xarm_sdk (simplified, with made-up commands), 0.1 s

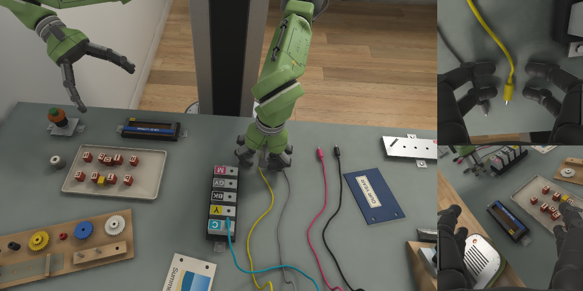R 362 -333 151, 54 62 -57, 65 -74 -18, 126, tips 18 -74 147, 18 74 147, -18 74 147, -18 -74 147. L 505 31 2, 0 0 -100, -30 -95 0, 34, tips 19 25 131, 18 -25 130, -18 -25 131, -18 25 131. Base. Camera 859 -98 625, -55 3 -84, 7 100 -1
right.set_servo_cartesian([362.0, -333.1, 151.2, -162.3, -53.4, 26.9])
right.set_gripper_position(850)
right.move_thumb(18.4, -73.8, 146.7)
right.move_index(18.4, 73.6, 146.7)
right.move_middle(-18.4, 73.6, 146.7)
right.move_ring(-18.4, -73.6, 146.7)
left.set_servo_cartesian([505.3, 31.5, 1.5, -179.9, -0.2, -17.7])
left.set_gripper_position(229)
left.move_thumb(18.7, 24.7, 130.8)
left.move_index(18.4, -25.2, 130.5)
left.move_middle(-18.4, -24.7, 130.6)
left.move_ring(-18.4, 25.1, 130.7)
base.move(0.0, 0.0, 0.0)

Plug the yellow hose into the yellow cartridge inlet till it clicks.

right.set_servo_cartesian([362.2, -333.0, 151.2, -162.4, -53.4, 27.0])
left.set_servo_cartesian([506.2, 30.8, 0.8, -179.9, -0.1, -23.2])
left.move_thumb(18.7, 25.2, 130.7)
left.move_index(18.4, -25.2, 130.4)
left.move_middle(-18.4, -24.4, 130.5)
left.move_ring(-18.4, 24.3, 130.6)
